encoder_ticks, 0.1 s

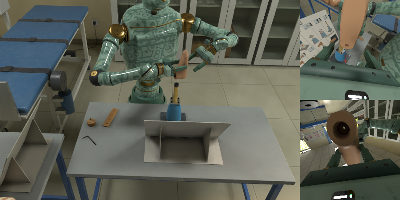R joints 64 41 -55 113 139 -39 -46, 459 7 1109, 2 100 0, -100 2 0, 57. L joints 78 51 -58 116 134 -68 -17, 450 71 1083, 0 -86 -50, -100 0 0, 92. Torso joints 283. Base. Camera 1544 -666 1868, -71 32 -62, 40 92 1
2777,2515,1421,3335,3624,1608,1530,57,2935,2633,1391,3362,3574,1280,1856,92,283,0,0,2048

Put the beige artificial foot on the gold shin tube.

2775,2514,1424,3335,3626,1608,1527,47,2935,2630,1390,3361,3571,1281,1857,92,284,0,0,2048
